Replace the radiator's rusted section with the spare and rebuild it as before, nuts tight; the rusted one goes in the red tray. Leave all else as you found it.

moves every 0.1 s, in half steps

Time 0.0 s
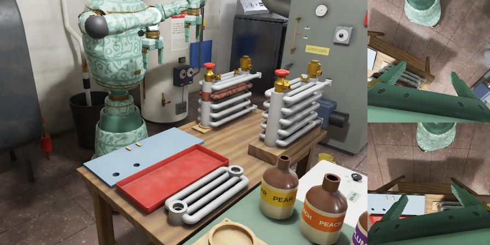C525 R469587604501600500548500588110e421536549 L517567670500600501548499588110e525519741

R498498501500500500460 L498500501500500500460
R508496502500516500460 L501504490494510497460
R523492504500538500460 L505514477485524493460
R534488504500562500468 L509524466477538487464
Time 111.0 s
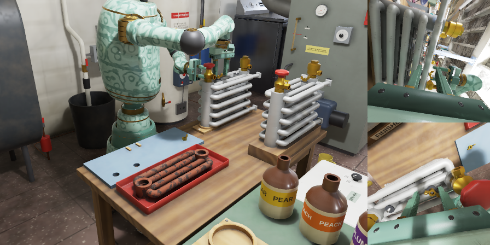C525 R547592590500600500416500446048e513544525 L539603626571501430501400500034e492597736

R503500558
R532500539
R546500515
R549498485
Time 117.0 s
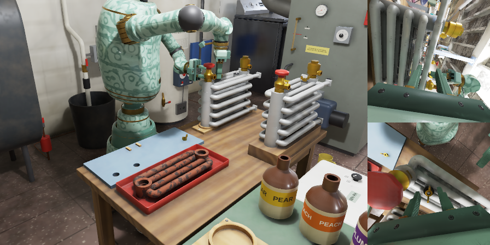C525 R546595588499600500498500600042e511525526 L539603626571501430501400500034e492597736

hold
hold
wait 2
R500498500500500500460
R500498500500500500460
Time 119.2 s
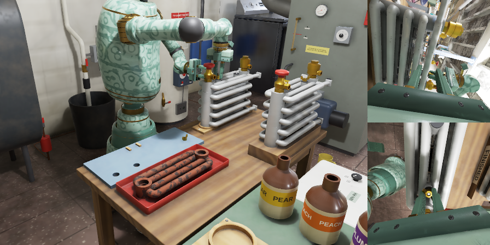C525 R546595588500600500590500457016e512534524 L539602626571501430501400500034e492597736

R500500500500536500500
R500500500500570500500
R500500500500582500500e500524497
R500500500500584500500
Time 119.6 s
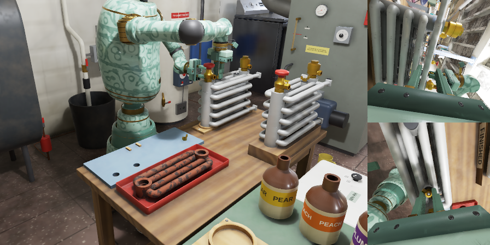C525 R546595588500600500567500426017e512536523 L539603626571501430501400500034e492597736

R500500500500584500500
R500500500500580500500
R500500500500554500500
hold
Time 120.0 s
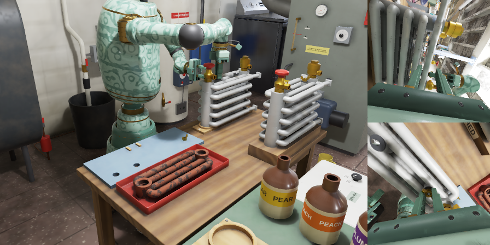C525 R546595588500600500526500403017e512539523 L539602626571501430501400500034e492597736

hold
hold
R500500500500512500525
hold
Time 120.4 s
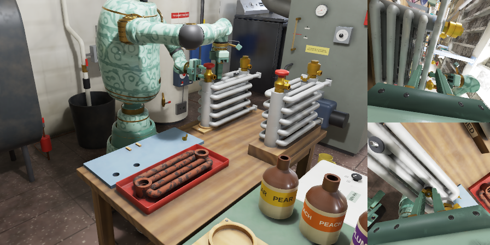C525 R546595588500600500523500403032e512539523 L539602626571501430501400500034e492597736

hold
hold
R498484501
R498456501500500500500
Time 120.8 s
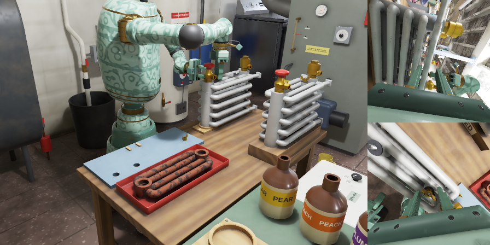C525 R546594588500600500520500402042e512539523 L539603626571501430501400500034e492597736

R511446492500496500500
R535458476500492500500
R551480449500486500500
R559496415500482500500
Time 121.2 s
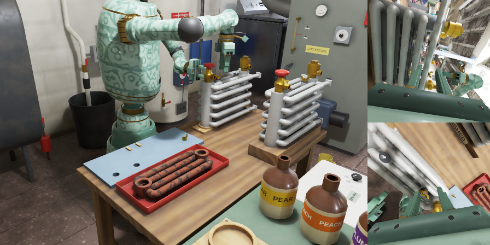C525 R553585582500600500526500403042e511533522 L539602626571501430501400500034e492597736

R544514392500480500500
R515530384500480500500
R481540386499480498500
R455546394499480498500
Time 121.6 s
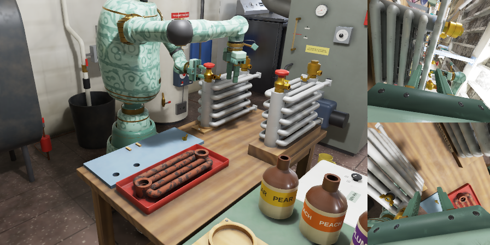C525 R557591558500600500540500409042e500535511 L539603626571501430501400500034e492597736

R432550406500482500500
R414552422498482501500
R403554441498484501500
R397560460500486500500
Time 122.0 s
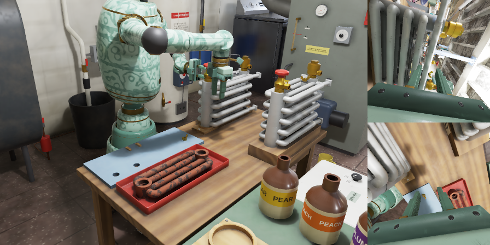C525 R539603540500600500553500415042e480540498 L539602626571501430501400500034e492597736

R398572474500486500500
R406582491500488500500
R416592501500492500500
R429600506498494501500
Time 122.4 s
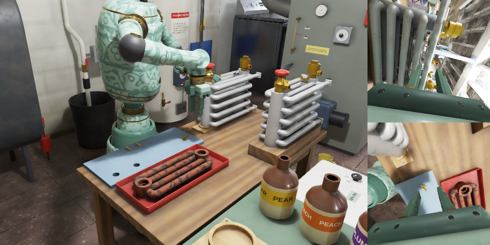C525 R518622537501600500560499420042e463546494 L539602626571501430501400500034e492597736

R446590508
R462572506501498502500
R478544504
R490518503
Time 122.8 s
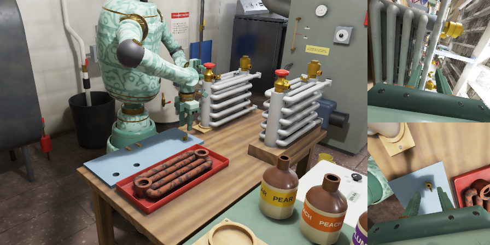C525 R510638538500600500562500421042e462550494 L539602626571501430501400500034e492597736

hold
hold
hold
hold
R500528497500498500500
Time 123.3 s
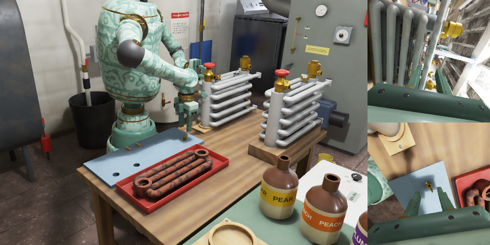C525 R510639538500600500562500421042e462550494 L539602626571501430501400500034e492597736

R499556496499496498500
R499556498e525514506
R499542498
R500520500
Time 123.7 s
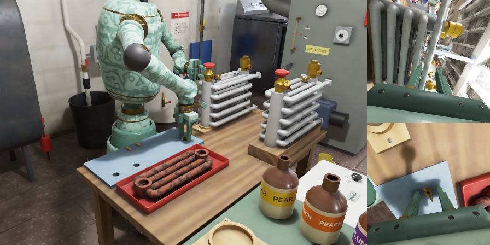C525 R509650538500600500563500422042e467553495 L539603626571501430501400500034e492597736

hold
hold
R500500500500500500460
R500500500500500500460
R500498500500500500463
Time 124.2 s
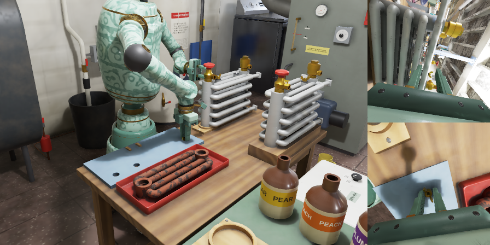C525 R510650538500600500563500422016e468553495 L539602626571501430501400500034e492597736

hold
hold
hold
R498480501
R502458499
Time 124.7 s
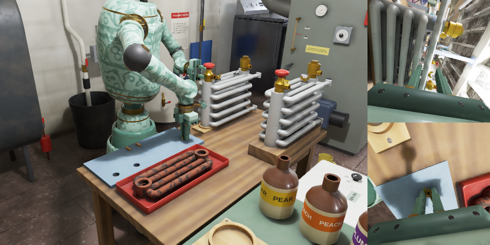C525 R509648538500600500563500422016e467553495 L539603626571501430501400500034e492597736

R514440492
R528426487
R545412483
R558400487
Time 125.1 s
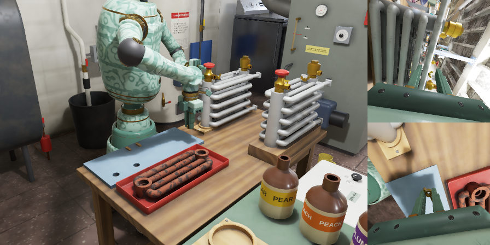C525 R515632535501600500563499422016e463548494 L539602626571501430501400500034e492597736

R568394494501500502500
R571398504
R575404516e558470514
R577410529
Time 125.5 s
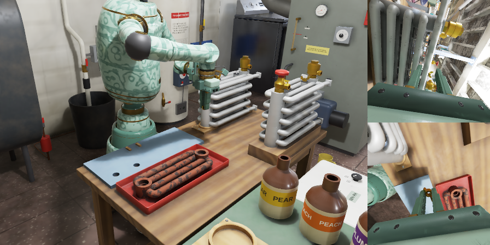C525 R531610536500600500563500422016e471542495 L539602626571501430501400500034e492597736

R579416548
R578426564
R575440579499498498500
R570452590
